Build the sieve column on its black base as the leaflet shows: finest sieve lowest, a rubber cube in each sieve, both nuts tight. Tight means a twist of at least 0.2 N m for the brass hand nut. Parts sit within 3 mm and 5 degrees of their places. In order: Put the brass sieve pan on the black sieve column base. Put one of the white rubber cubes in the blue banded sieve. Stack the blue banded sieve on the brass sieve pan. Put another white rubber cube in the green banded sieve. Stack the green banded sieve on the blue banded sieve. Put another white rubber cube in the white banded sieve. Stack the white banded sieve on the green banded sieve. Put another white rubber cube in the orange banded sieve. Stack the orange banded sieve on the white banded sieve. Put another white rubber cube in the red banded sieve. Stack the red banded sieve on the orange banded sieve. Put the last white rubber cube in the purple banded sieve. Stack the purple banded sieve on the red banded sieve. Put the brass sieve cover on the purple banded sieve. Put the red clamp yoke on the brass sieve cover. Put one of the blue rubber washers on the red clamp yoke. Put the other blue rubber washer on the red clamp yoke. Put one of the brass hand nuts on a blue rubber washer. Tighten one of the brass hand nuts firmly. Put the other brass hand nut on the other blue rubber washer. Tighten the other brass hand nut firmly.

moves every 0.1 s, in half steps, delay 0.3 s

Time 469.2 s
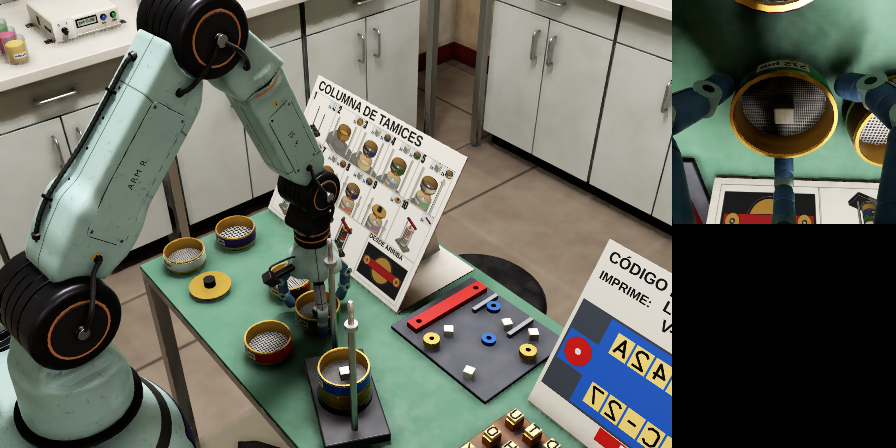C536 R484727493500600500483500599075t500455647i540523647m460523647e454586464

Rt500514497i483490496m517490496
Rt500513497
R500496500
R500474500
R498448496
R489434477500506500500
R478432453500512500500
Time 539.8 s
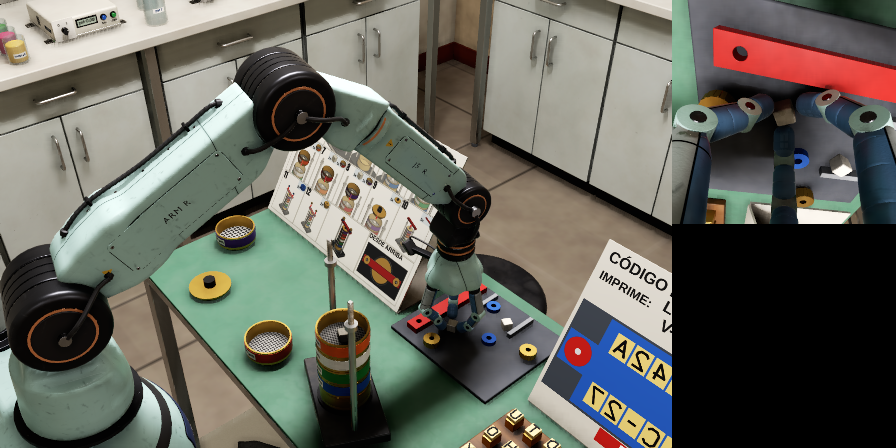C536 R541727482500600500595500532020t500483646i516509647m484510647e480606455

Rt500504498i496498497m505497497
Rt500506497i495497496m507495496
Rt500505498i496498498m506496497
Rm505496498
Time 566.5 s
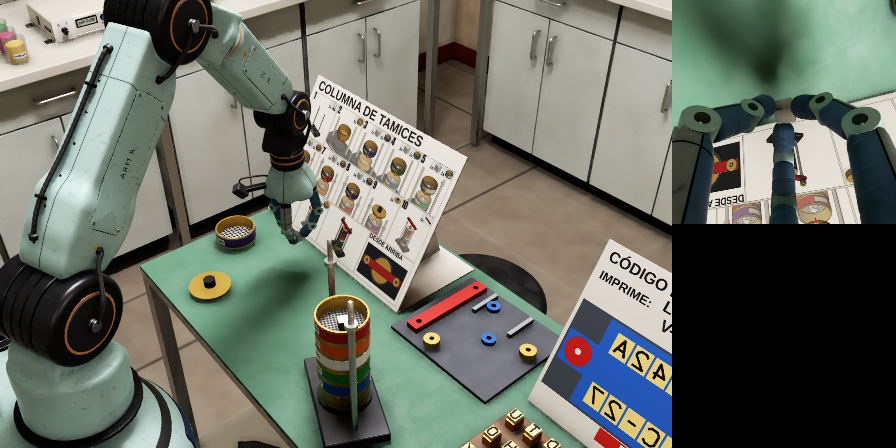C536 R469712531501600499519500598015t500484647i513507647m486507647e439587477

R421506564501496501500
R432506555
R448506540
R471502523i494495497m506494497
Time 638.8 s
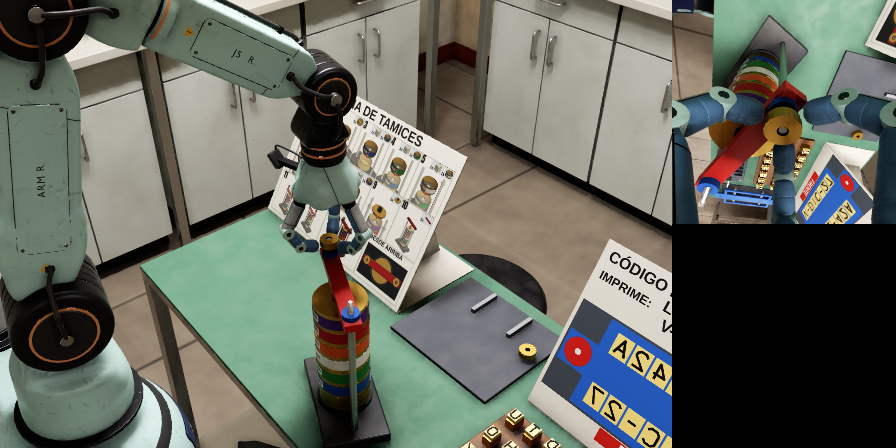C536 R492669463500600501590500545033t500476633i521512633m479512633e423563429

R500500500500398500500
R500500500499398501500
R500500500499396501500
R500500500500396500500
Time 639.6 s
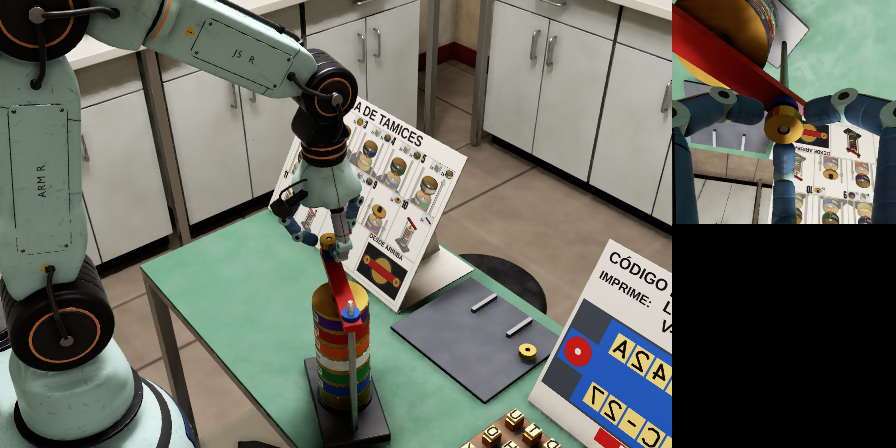C536 R492669463500600501456499590033t500476633i521512633m479512633e423563429

R500500500499398501500i495497500m505498500
R500500500500398500500t500501500i499499500m505498500
R500500500500410500500t500498500m505498500
R500500500500482500500t500501498i496497497m503498498
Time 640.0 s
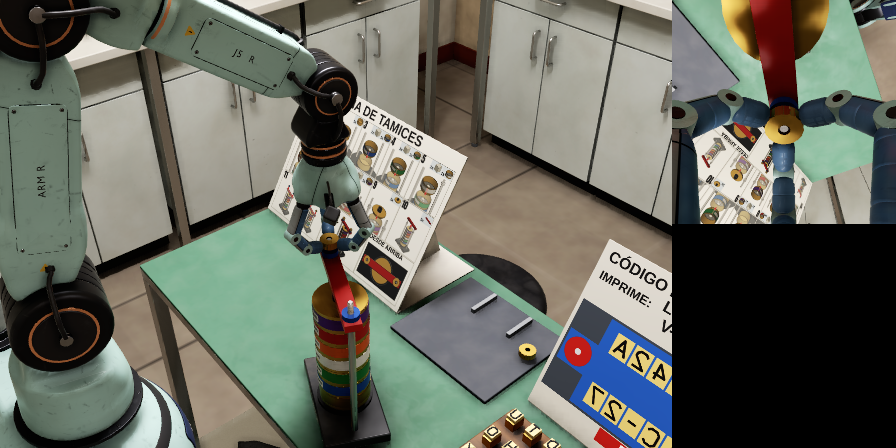C536 R492669463499600500406499533024t500480633i518511633m482510633e423563429

R500500500500560500500t500504497i492495495m506497495
R501500499501596499500t500507496i489494493m509496493
R501500499501602499500
R500500500500604500500t500505497
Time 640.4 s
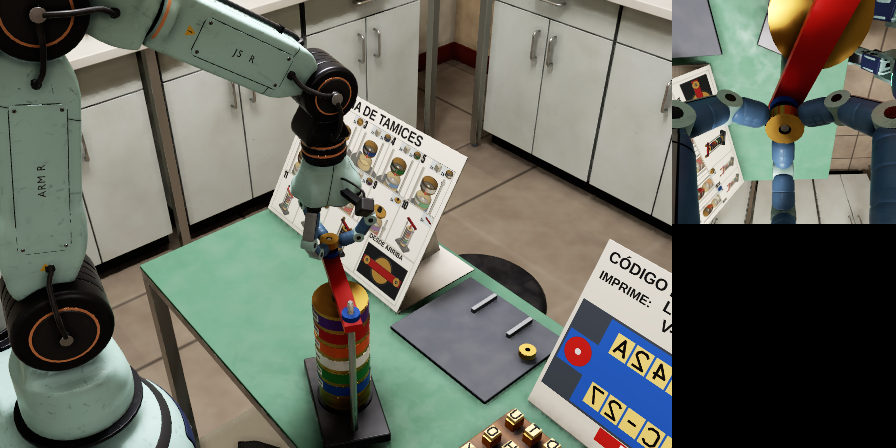C536 R492669463500600500400500510022t500480632i517509633m484509633e423563429

R500498500500604500500
R500498500500604500500i490496494
R500498500501604499500
R500498500501602499500
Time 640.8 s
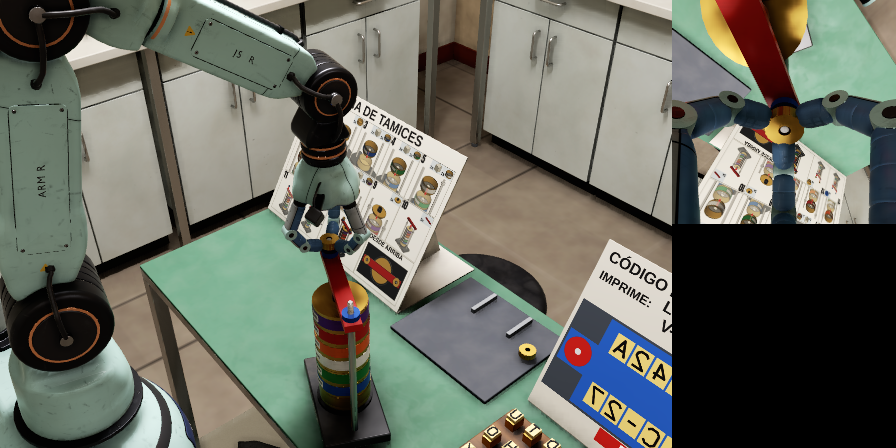C536 R492669463500600500428500570021t500481632i517509633m485508632e423563429

R500498500503604500500
R499498501501602501500
R499498501500604500500
R499498501500604500500
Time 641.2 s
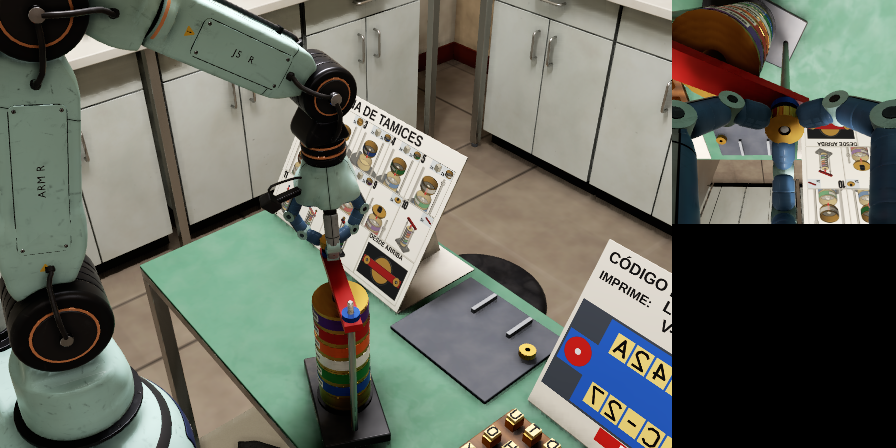C536 R492669463500600500508500600021t500481632i516509633m485508632e423563429

R499498501501604499500
R500498500501604499500
R500498503501604499500
R500498503500602500500
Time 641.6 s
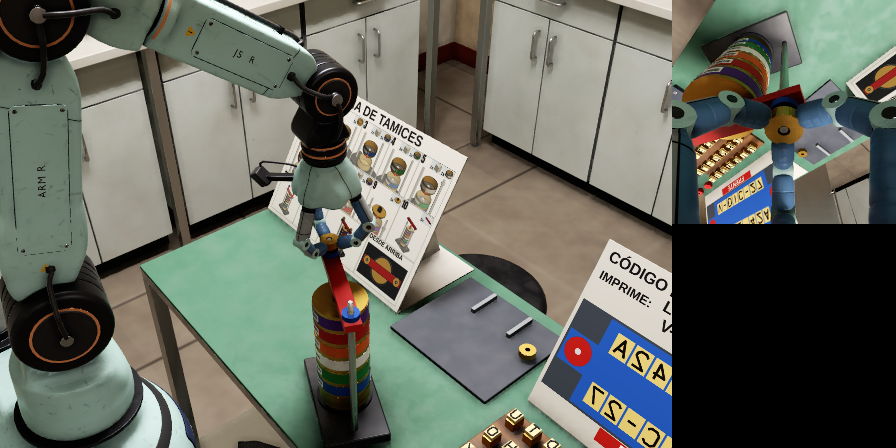C536 R492669462500600500575500566021t500481632i516509632m484508632e423563429

R501498501500604500500
R501498501501604499500
R500498503501604499500
R501498501501602499500
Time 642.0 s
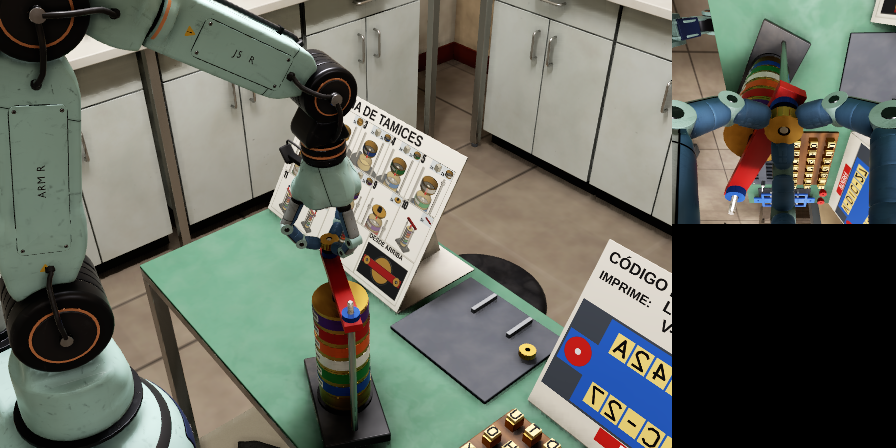C536 R492669462500600500600500503021t500481632i516509632m484508632e423563429

R501498501501604499500
R501498501501604499500
R501498501500604500500
R501498501500604500500
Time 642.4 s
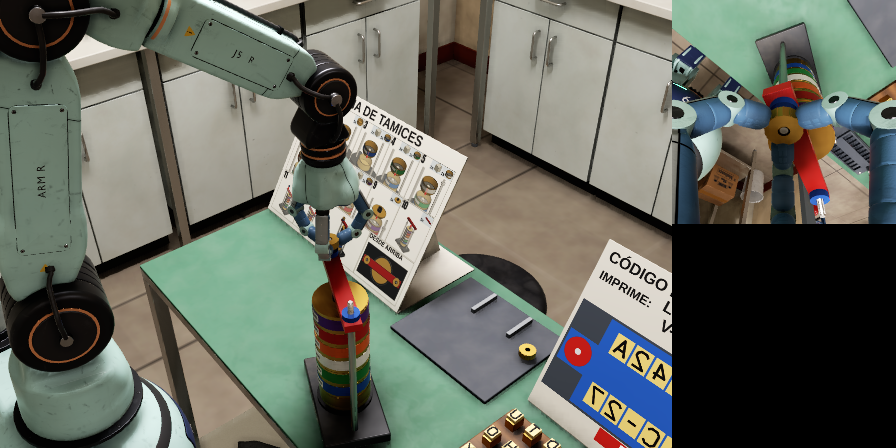C536 R492669463500600500566500425021t500481632i516509632m484508632e423563429

R501498501501602499500
R501498501501604499500
R501498501500606500500
R501498501500604500500
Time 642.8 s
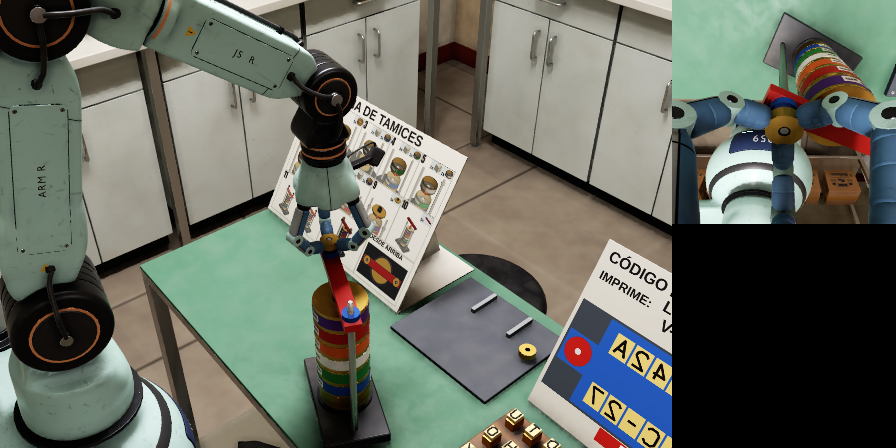C536 R492669463500600500495500400021t500481631i516509632m484508632e423563429

R501498501501596499500
R500498500501560499500
hold
Rt500504498i492496495m507496496
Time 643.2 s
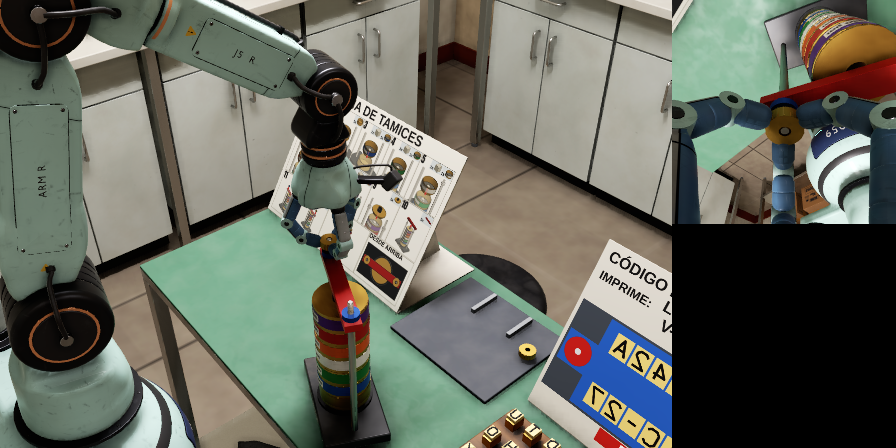C536 R492669463500600500433500426021t500481631i516509633m484509632e423564429

Rt500503499i493497496m505497497
hold
hold
R500496500t500503498
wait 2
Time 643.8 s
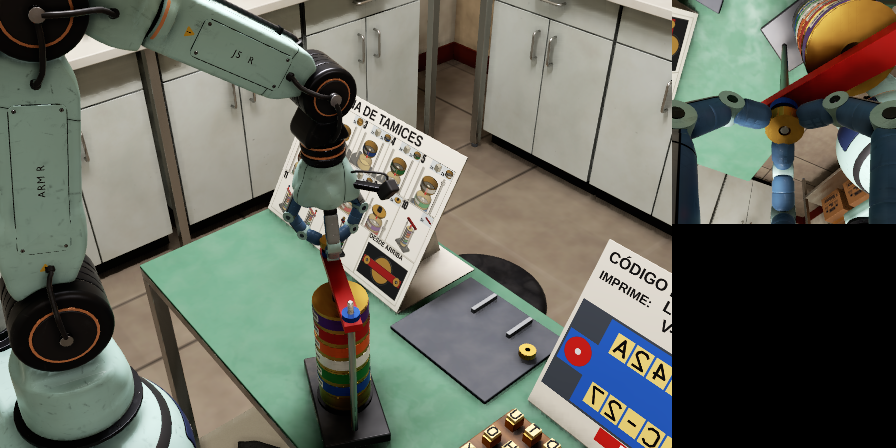C536 R492669463500600500421500438021t500481632i516510633m484508632e423563429

R500498500i494498497m505498498
R500498500500494500500t500501499i498499499m502499499
R500500500499458501500t500499500i501500500m499500500
R500500500499418501500t500497500i503501500m497502500
R500500500500400500500t500495500i504502499m496503499
R501500499500398500500t500496500
R501500499500396500500i503501500
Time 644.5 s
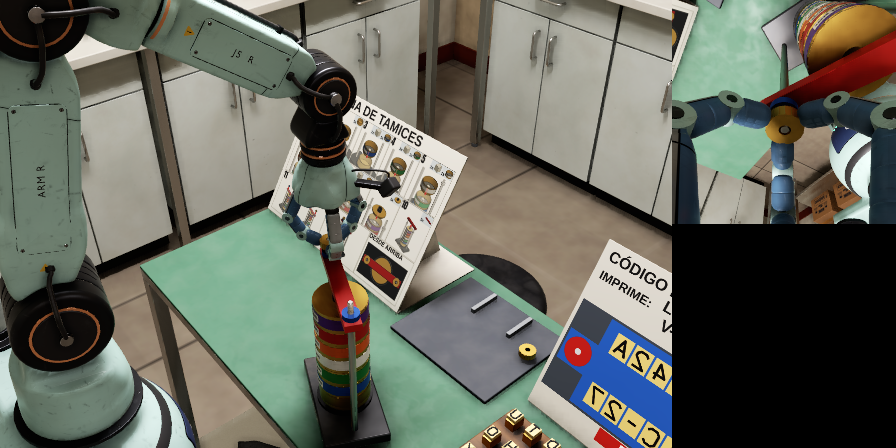C536 R492669463500600500437500423024t500480632i517511633m482508633e423563429

R500500500499396501500m499501500
R500500500499396501500i501500500
R500500500500398500500
R500500500500396500500
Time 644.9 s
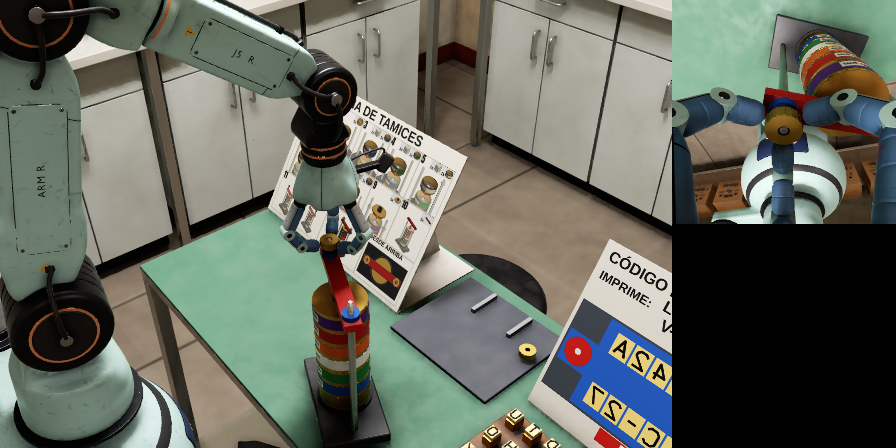C536 R492669463500600500509500400032t500476632i521512633m479511632e423563429

R500500500500396500500
R500500500500398500500
R500500500499396501500
R500500500497396500500m500501501
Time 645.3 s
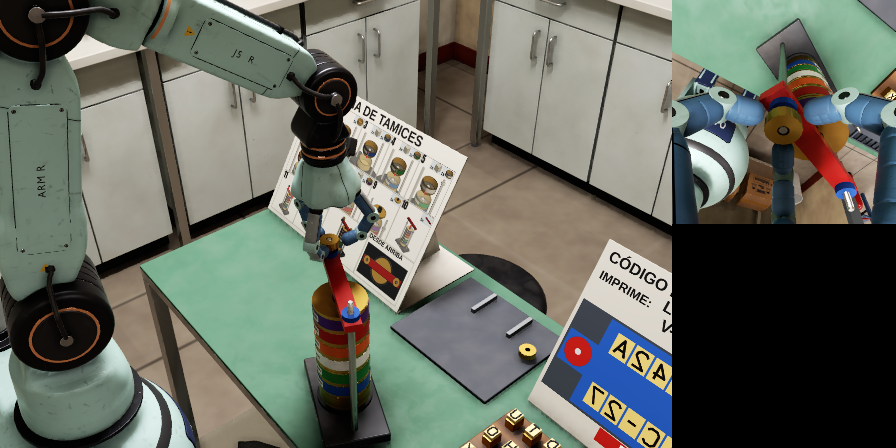C536 R492669463500600500576500436033t500476632i521512633m479511632e423563429

R500500500500396500500
R500500500500398500500m500501500
R500500500499398501500
R500500500499396501500
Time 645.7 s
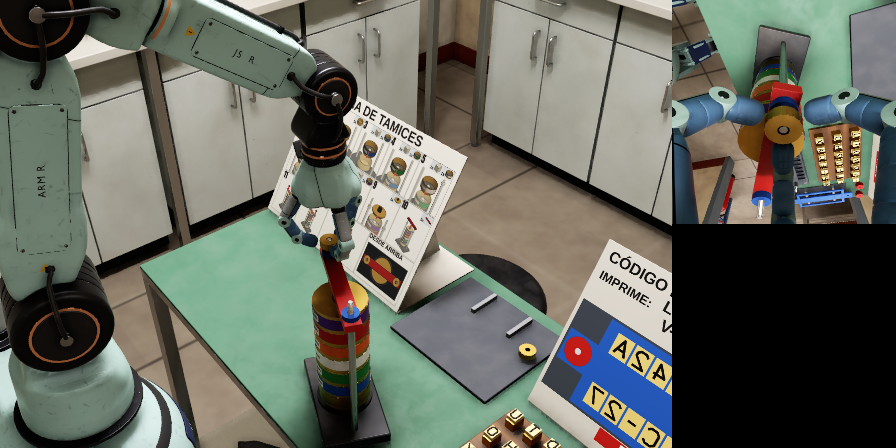C536 R492669463500600500600500508033t500476632i521512633m479512633e423563429

R501500501500396500500
R500500500500398500500
R500500500499398499500
R500500500499398499500
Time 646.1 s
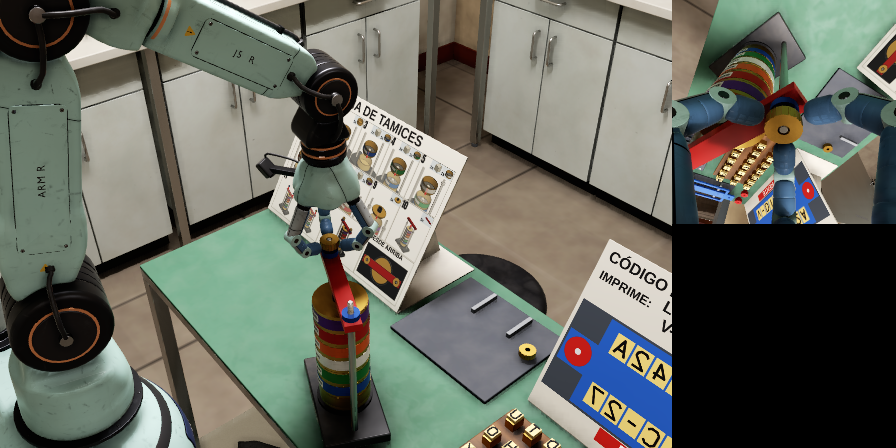C536 R492669463500600500565500576033t500476632i521512633m479512633e423563429

R500500500499396501500
R500500500499394501500
R500500500500396500500
R500500500499398499500
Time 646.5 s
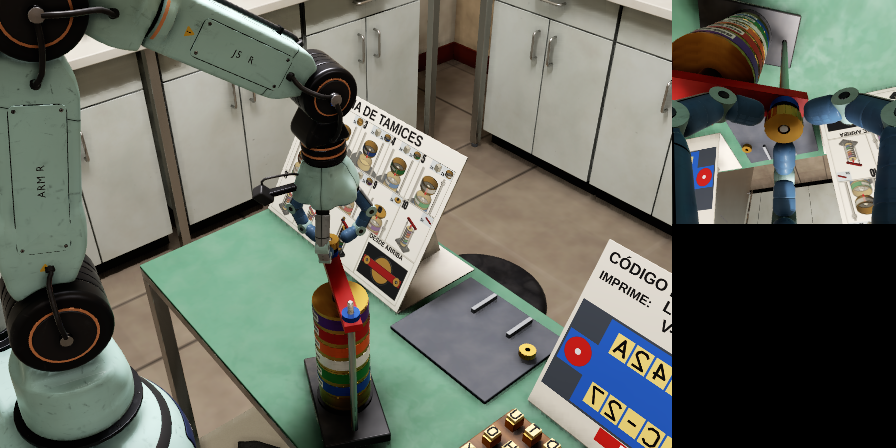C536 R492669463500600500494500600033t500476632i521512633m479512633e423563429

R500500500499396499500t500505501i495498500m504497500
R500500500499396501500
R500500500499398501500t500504500i496497500m504497500
R500500500500396500500t500504500i500499500m504498500
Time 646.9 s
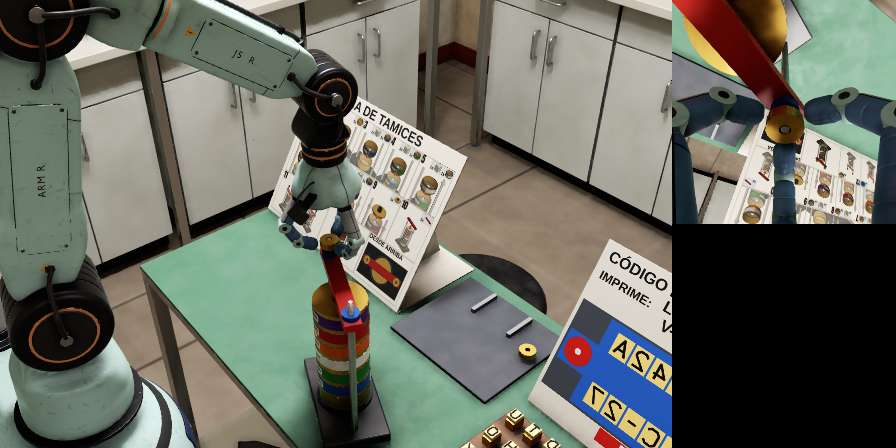C536 R492669463500600500432500574033t500476632i521512633m479512633e423563429

R500500500500410500500t500499500m504498500
R500500500500482500500t500500499i497498499m502499499
R500500500500560500500t500502497i493496496m506498496
R500500500500596500500t500505496i490495494m509496494
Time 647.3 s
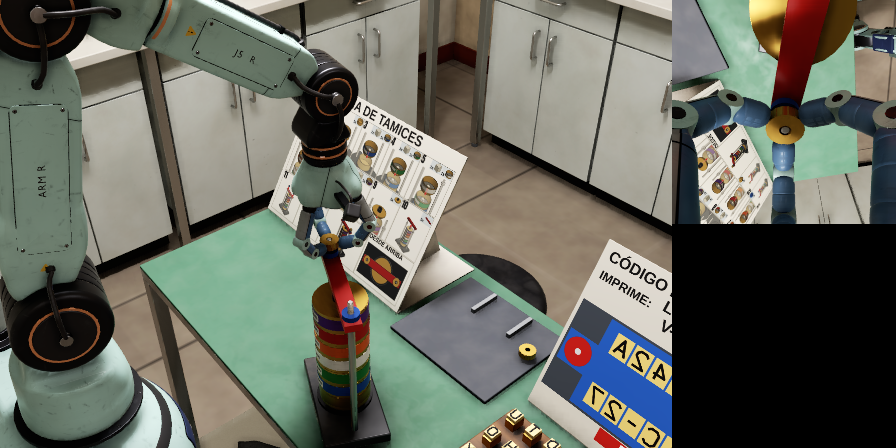C536 R492669463500600500400500505024t500481633i518510633m483509633e423563429

R500500500501604499500t500505497i490495494
R500498500501604499500
R500498500500602500500i491496495
R500498500500604500500
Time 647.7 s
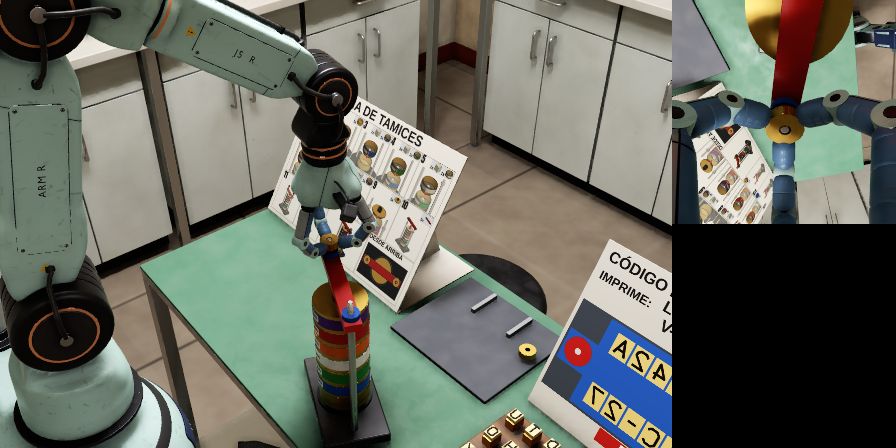C536 R492669463500600500404500528021t500481632i517509632m484509632e423564429

R500498500500604500500
R500498500501604499500
R500498500501602499500
R500498500503602500500
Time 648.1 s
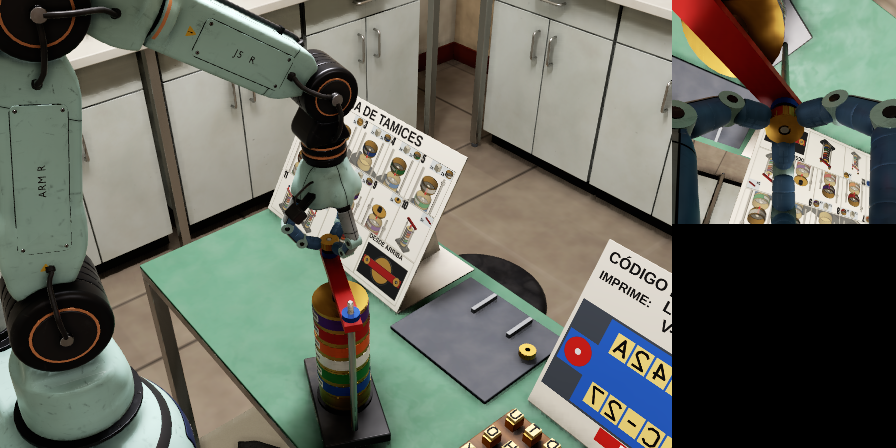C536 R492669463500600500451500587021t500481632i517508632m485508632e423564429

R499498501501604501500
R499498501500604500500
R499498501500602500500
R499498501501604499500
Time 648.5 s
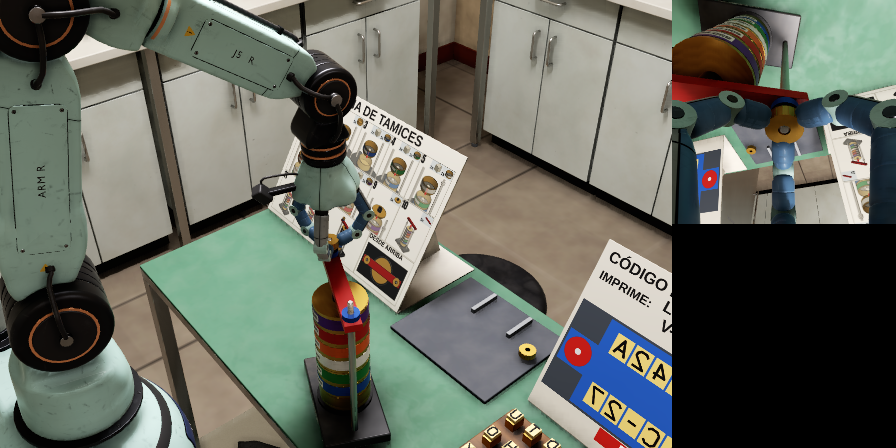C536 R492669462500600500536500593021t500481632i517508632m484508632e423563429

R501498501501604499500
R501498501501602499500
R500498503501604499500
R500498503500606500500
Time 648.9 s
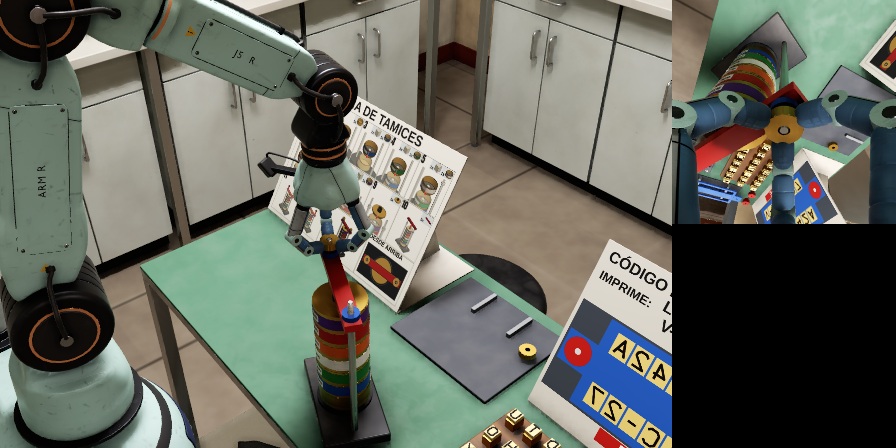C536 R492669462500600500587500549021t500481632i516508632m484508632e423563429

R501498501500602500500
R501498501501602499500
R501498501501604499500
R501498501501604499500
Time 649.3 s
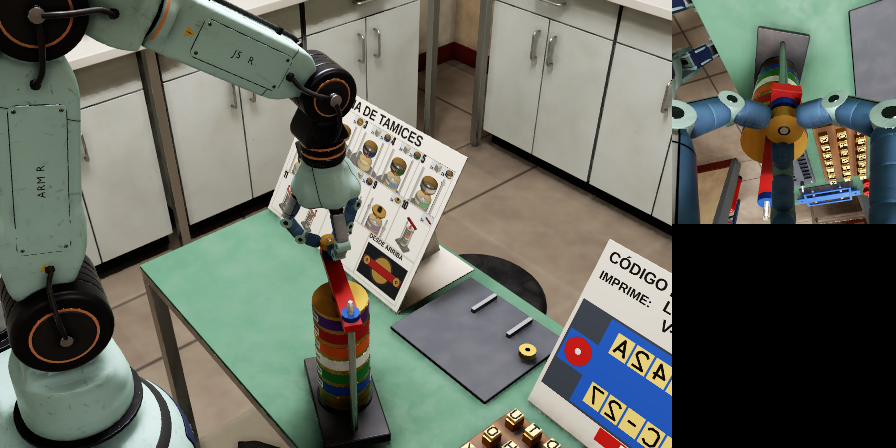C536 R492669462500600500597500474021t500481632i516508632m484508632e423563429

R501498501500604500500
R501498501500604500500i491497495m508495494
R501498501501604499500
R501498501501604499500
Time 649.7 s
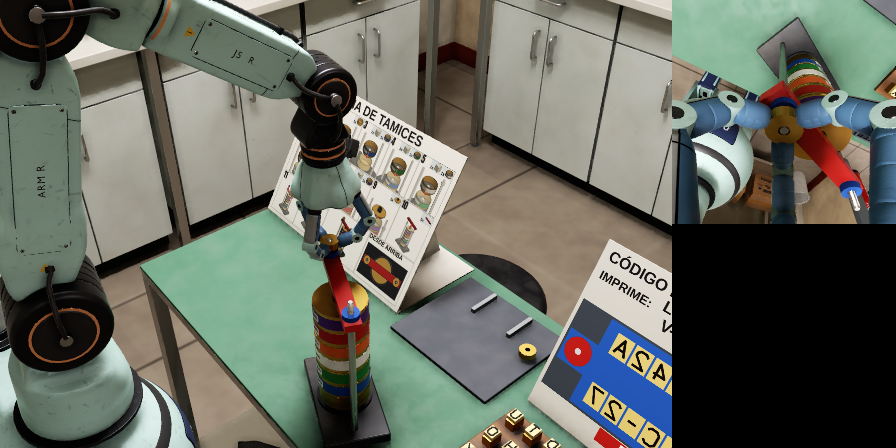C536 R492669463500600500542500409021t500481632i516508632m484508632e423563429

R501498501501606499500
R501498501500604500500
R500496500500596500500
R500496500500560500500
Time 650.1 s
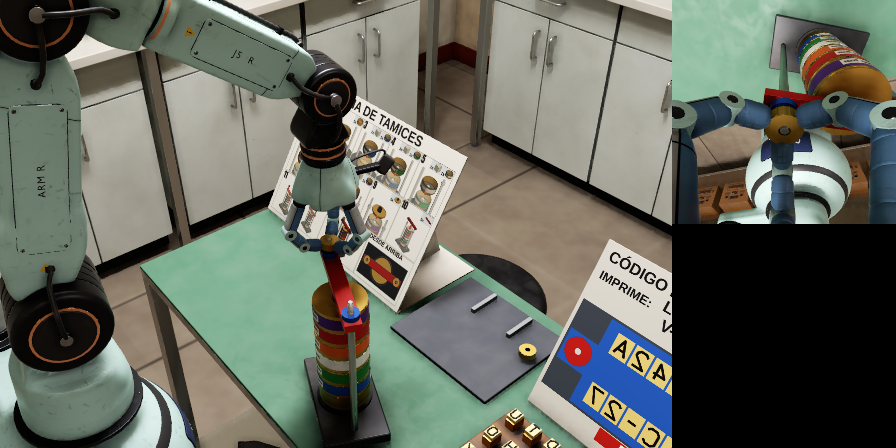C536 R492670463500600500476500403021t500481632i516509632m484508632e423563429

R500498500500520500500
R500498500500504500500
hold
hold
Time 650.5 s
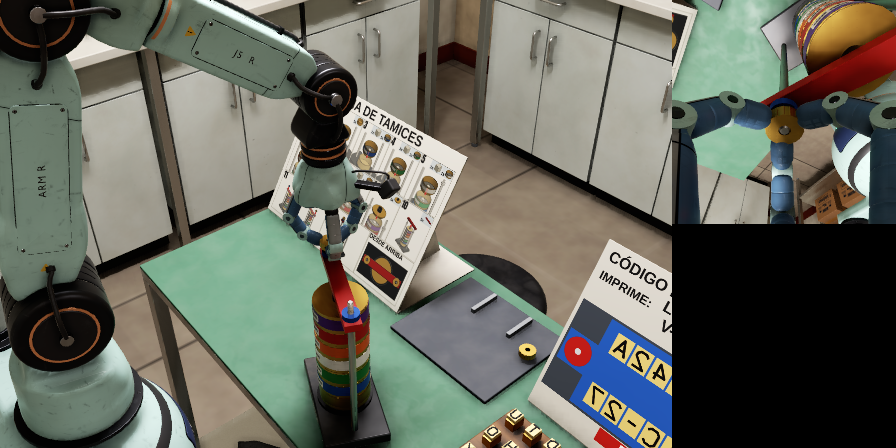C536 R492670463500600500421500438021t500481632i516509632m484508632e423563429

Rt500503498i494496496m507497496
R500498500500492500500t500501500i498499499m502499499
R500500500500456500500t500499500i501501500m499500500
R500500500500418500500t500497500i502502500m497502500
R500500500499402501500t500495500i504502500m496503500
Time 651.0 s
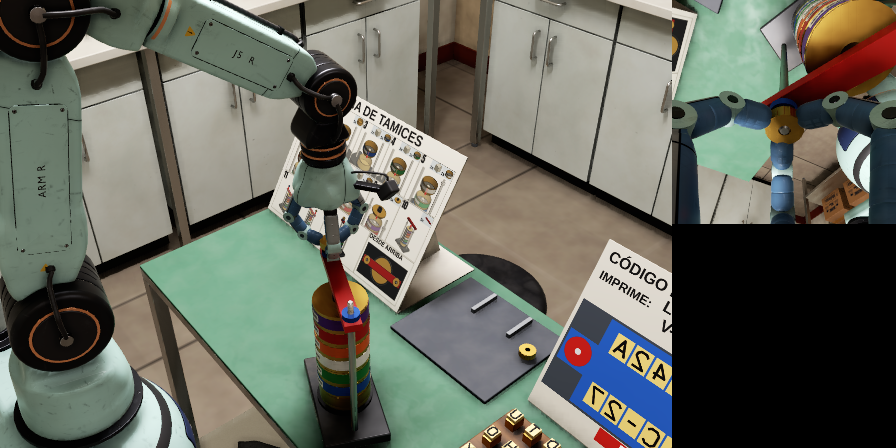C536 R492670463500600500422500438021t500481632i516509632m484508632e423563429

R501500499499398501500
R501500501500398500500t500498500
R500500500500396500500i502500500m499502500
R500500500499396501500
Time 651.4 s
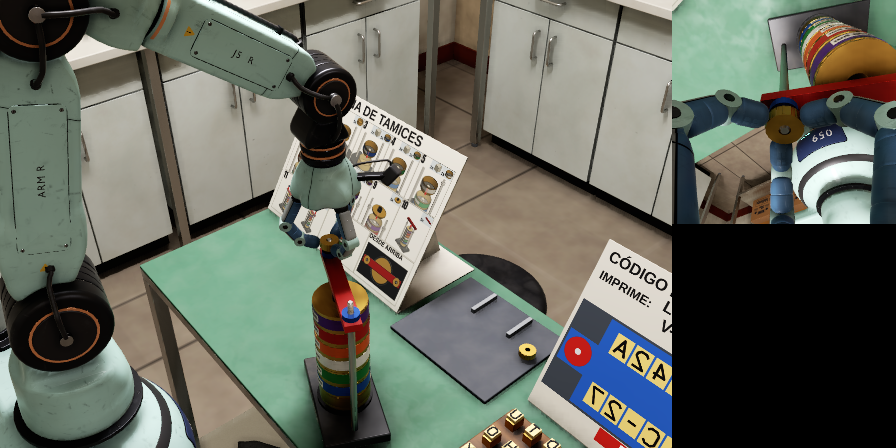C536 R492669463500600500470500405029t500477632i519512633m480510633e423564429

R500500500499396501500
R500500500500396500500t500500501m500501500
R500500500500396500500
R500500500500398500500
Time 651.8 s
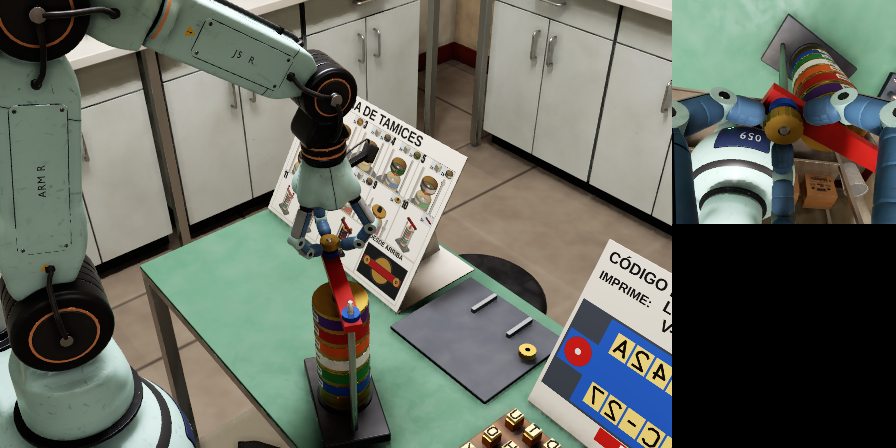C536 R492669463500600500546500411032t500476632i521512633m478511633e423564429

R500500500500398500500
R500500500499398501500
R500500500497396500500
R500500500500394500500
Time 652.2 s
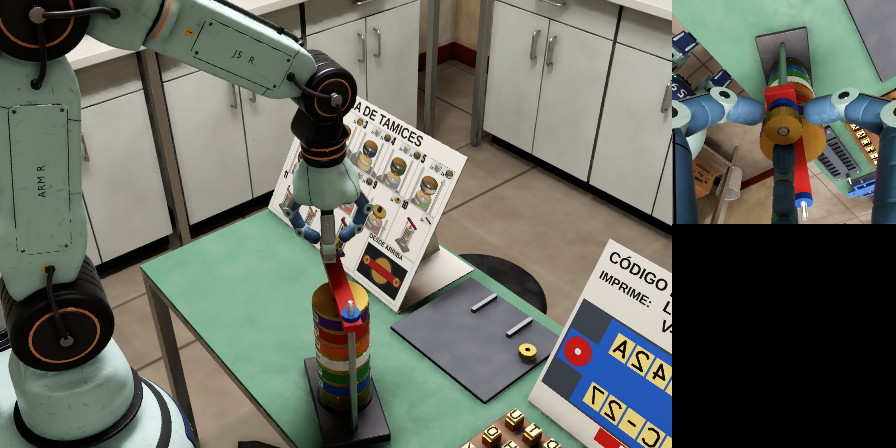C536 R492669463500600500595500469033t500476633i521512633m479512633e423563429

R500500500500398500500
R500500500499398501500
R500500500499398501500
R500500500500396500500
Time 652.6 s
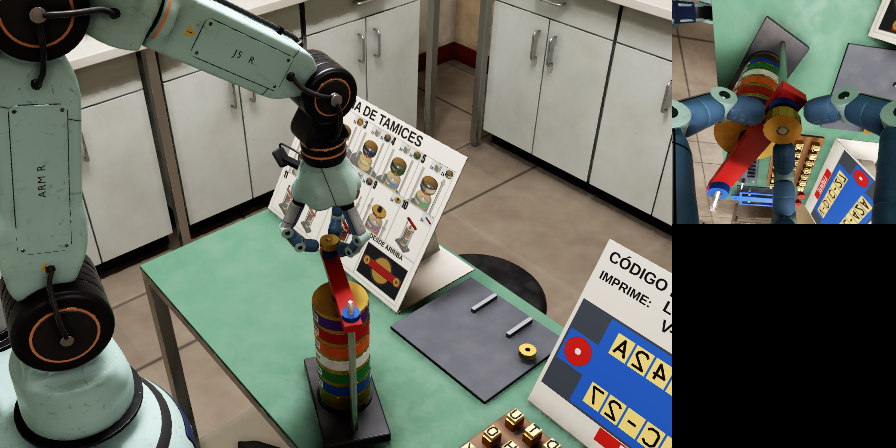C536 R492669463500600501589500545033t500476633i521512633m479512633e423563429

R500500500499394499500
R500500500499396499500
R500500500499398501500
R500500500499398501500
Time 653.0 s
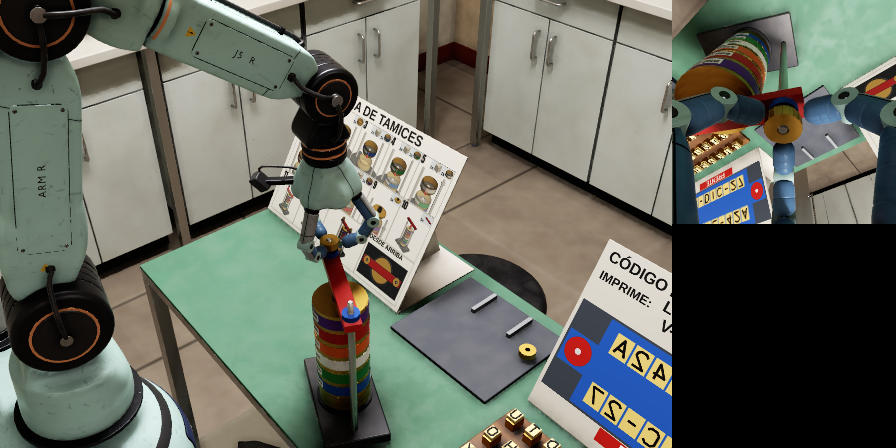C536 R492669463500600501541500591033t500476633i521512633m479512633e423563429

R500500500500396500500
R500500500500396500500
R500500500499398499500t500505500i495497500m505498500
R500500500499396499500
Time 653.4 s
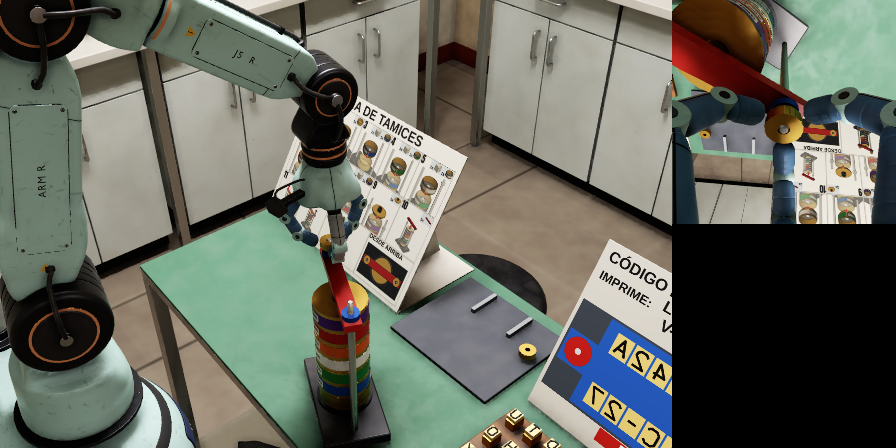C536 R492669463500600500456500590033t500476633i521512633m479512633e423563429

R500500500499396501500t500505500i495497500m504497500
R500500500499396501500t500504500i499500500m504497500
R500500500500412500500t500498499i500500499m504497500
R500500500500484500500t500500498i496498497m503499498
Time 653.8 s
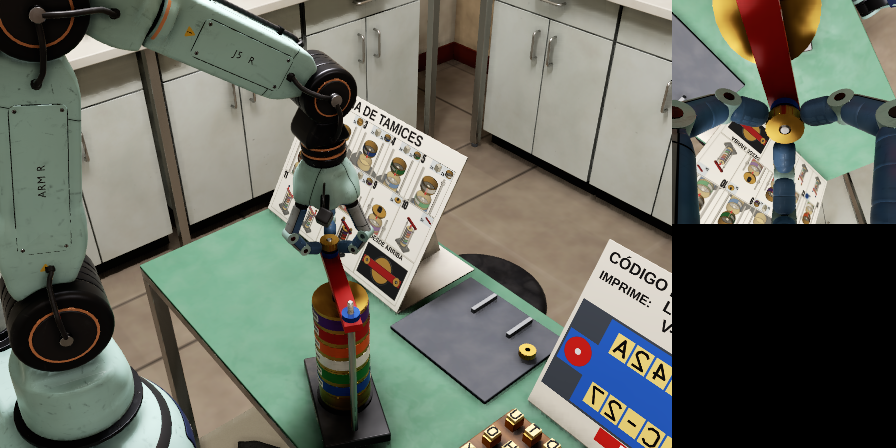C536 R492669463500600500409500542026t500480633i519510633m482511633e423563429

R500500500500560500500t500503497i492495495m506499495
R501500499501596499500t500506497i489494494m509496494
R500500500501604499500t500506497m508495494
R500498500500604500500
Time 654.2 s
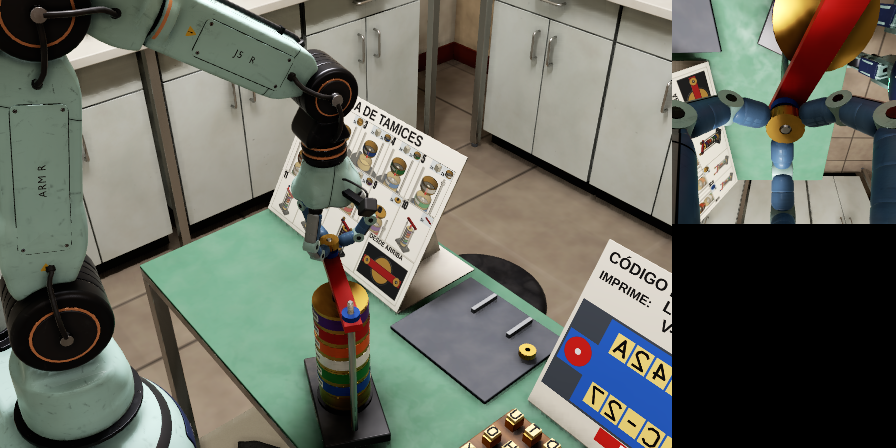C536 R492669463500600500400500493023t500480632i518510633m483508633e423564429

R500498500500602500500
R500498500500604500500
R500498500501604499500
R500498500501604499500
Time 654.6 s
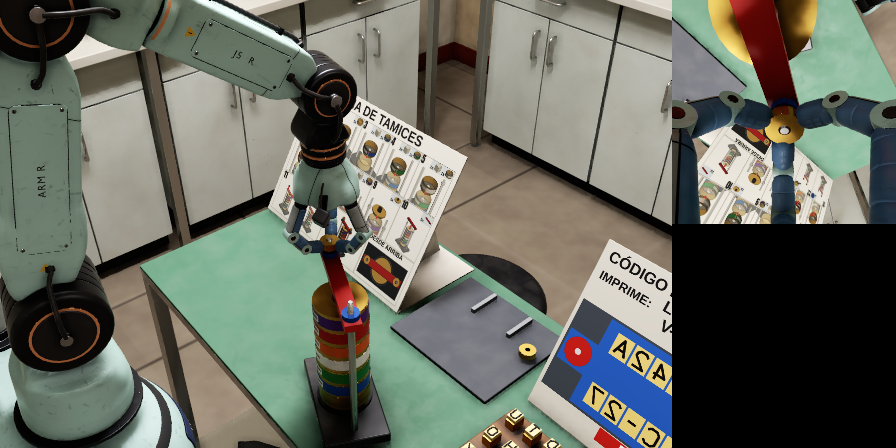C536 R492670463500600500428500570021t500481632i516509632m484508632e423564429

R500498500503602500500
R500498500501602501500
R500498500500602500500
R500498500500604500500
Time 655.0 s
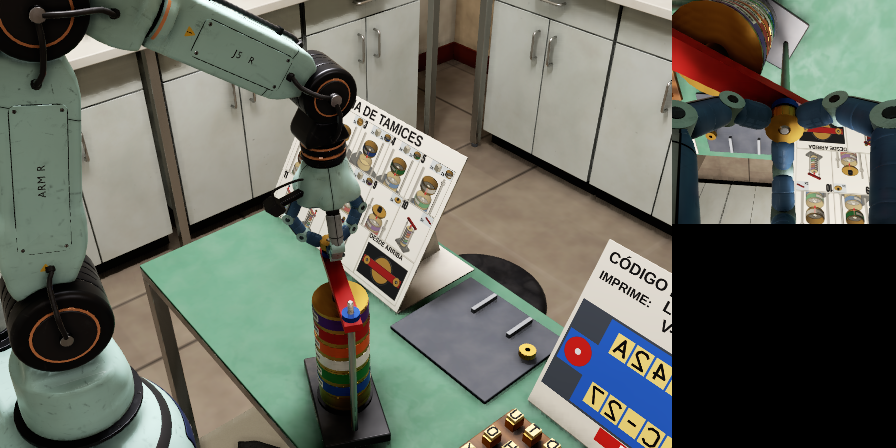C536 R492670463501600500489500599021t500481632i516509632m484508632e423563429

R499498501501606499500
R501498501501604499500
R501498501501602499500
R501498501501602499500
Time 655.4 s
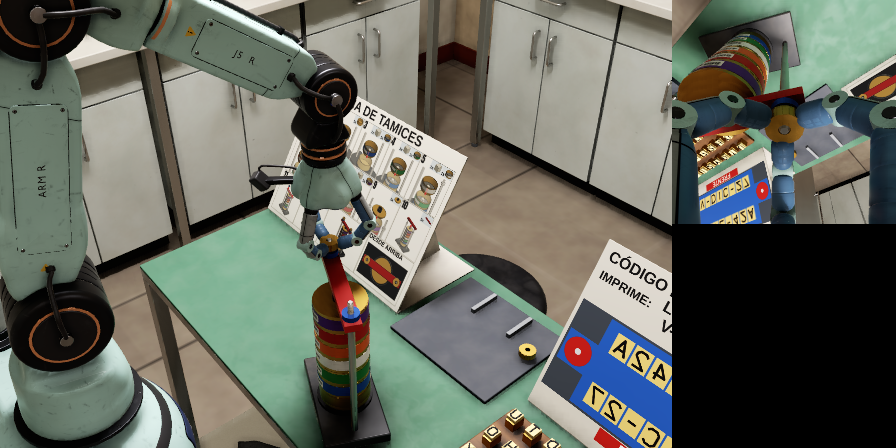C536 R492670462500600500569500573021t500481632i516509632m484508632e423563429

R501498501503604500500
R501498501501604501500
R501498501500604500500
R501498501500604500500
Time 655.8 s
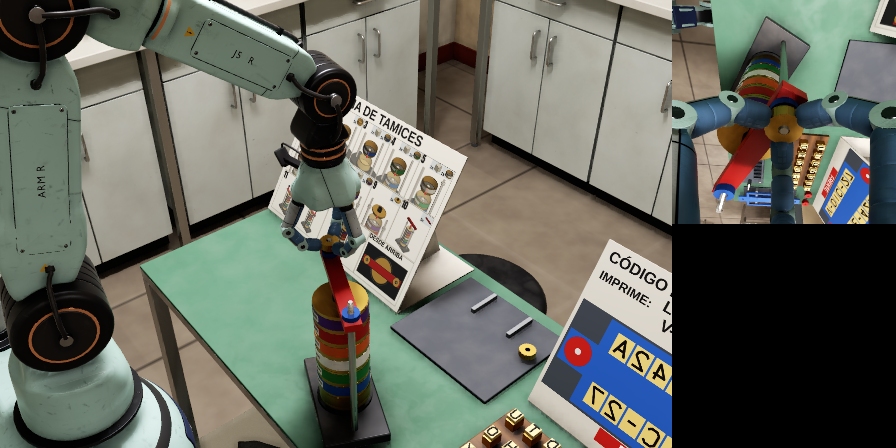C536 R492670462500600500599500513021t500481632i516509632m484508632e423563429

R501498501501604499500
R501498501501604499500
R501498501501604499500
R501498501500602500500
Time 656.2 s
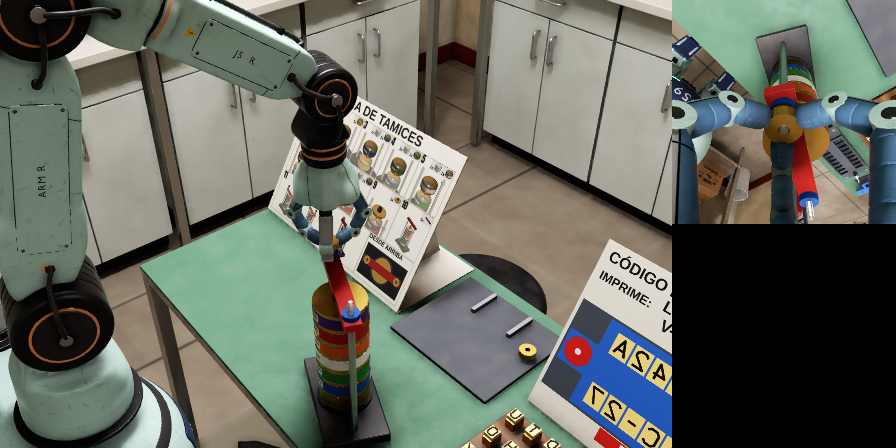C536 R492670462499600500573500432021t500481632i516509632m483508632e423564429

R501498501500602500500
R501498501500604500500
R501498501501604499500
R501498501501602499500
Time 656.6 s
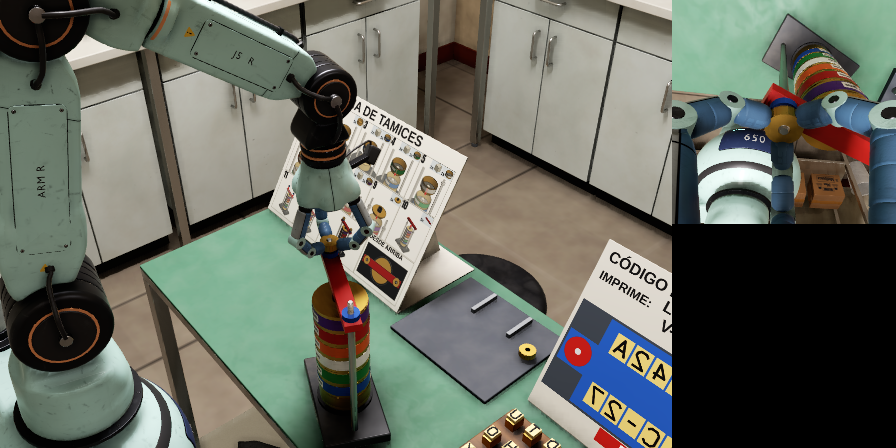C536 R492670463500600500505500400021t500481632i516509633m483508632e423564429

R500498500500598500500
R500498500500560500500i490496494m508496496
R501498501500522500500
hold
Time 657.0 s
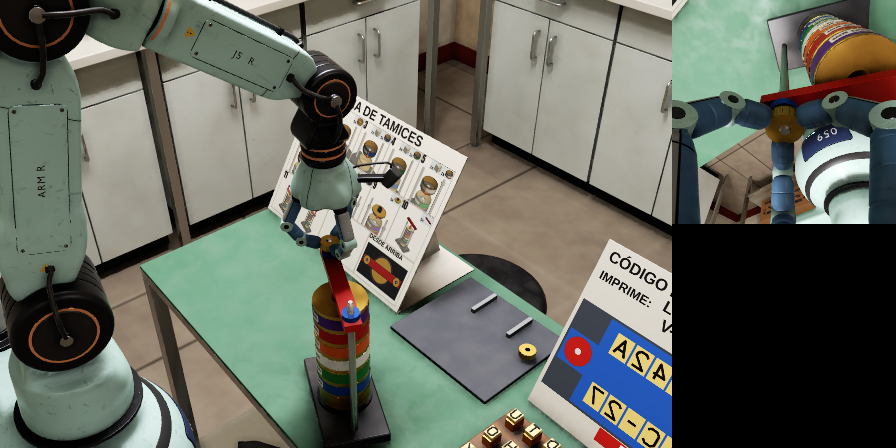C536 R492670463500600500434500425021t500482632i516509633m484508632e423564429

R500498500t500503498i493497495m506498497
Rt500502498i494497496m505498497
R500500500t500501499i498499499m502499499
R500502500500492500500t500499500i501500500m499500500
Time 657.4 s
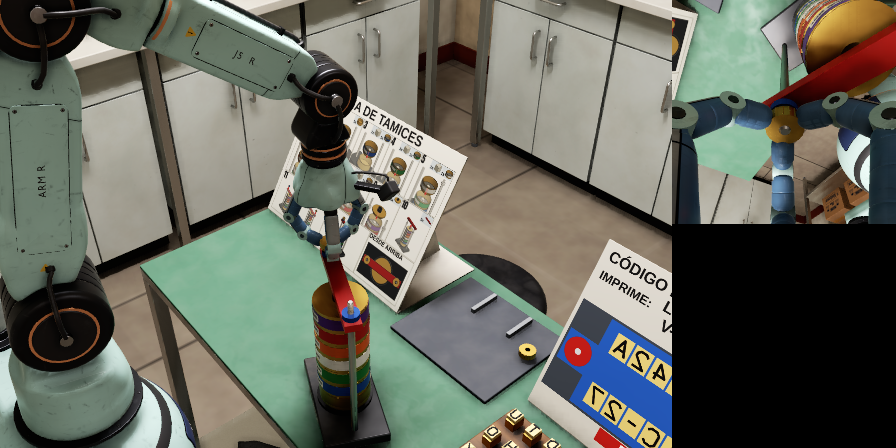C536 R492670463500600500421500439021t500481632i516510633m483508633e423564429

R500502500500456500500t500497500i502501500m497502500
R500502500497418500500t500495501i504502500m496503500
R500500500497400500500t500496500
R500500500500398500500
R500500500500398500500i502501500
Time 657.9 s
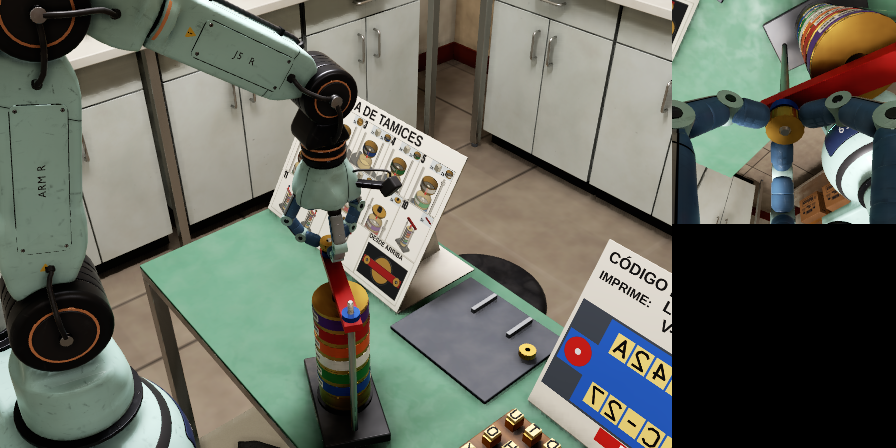C536 R492670463500600500445500417027t500478632i518511633m481510633e423564429

R500500500499396501500
R500500500499396501500i501500500m500501500
R500500500500398500500t500500501
R500500500500396500500
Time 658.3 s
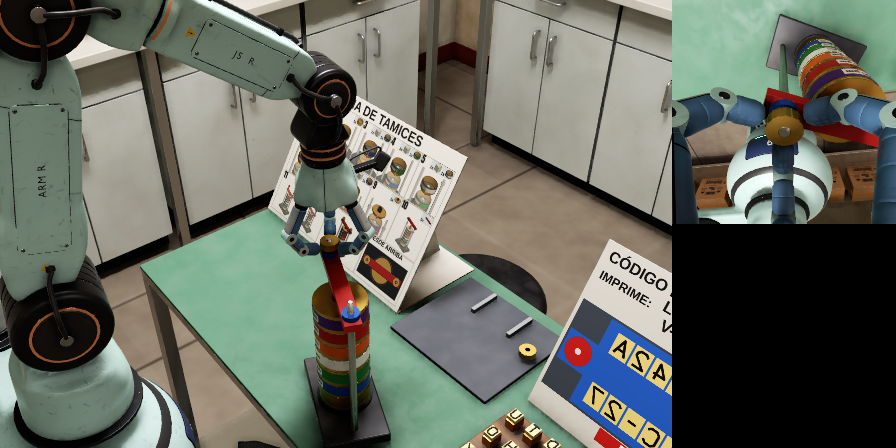C536 R492670463500600500509500400032t500476632i521513633m479511633e423564429

R500500500499396501500
R501500499499396501500
R500500500500398500500
R500500500500396500500
